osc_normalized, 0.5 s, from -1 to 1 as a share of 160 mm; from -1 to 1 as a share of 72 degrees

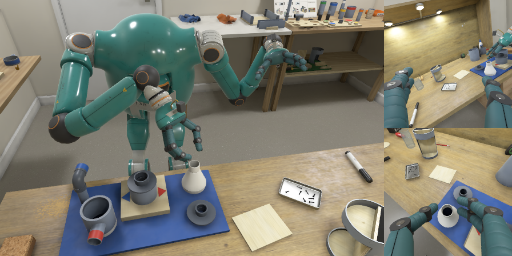R 528 112 145, 55 46 -70, 65 -76 0, 35, tips 0 -27 144, 12 25 146, -12 25 146. L 292 442 261, 96 -25 -7, -26 -89 -37, 126, tips 0 75 145, 12 -74 147, -12 -74 147. Base. Camera 1040 42 612, -79 11 -60, 13 99 1

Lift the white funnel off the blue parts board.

[0.001, 0.020, -0.215, 0.000, 0.000, 0.000, 0.39, 0.000, -0.006, 0.004, 0.000, 0.006, 0.003, 0.000, 0.006, 0.003, 0.000, 0.000, 0.000, 0.000, 0.000, 0.000, -1.00, 0.000, 0.000, 0.000, 0.000, 0.000, 0.000, 0.000, 0.000, 0.000, 0.000, 0.000, 0.000]
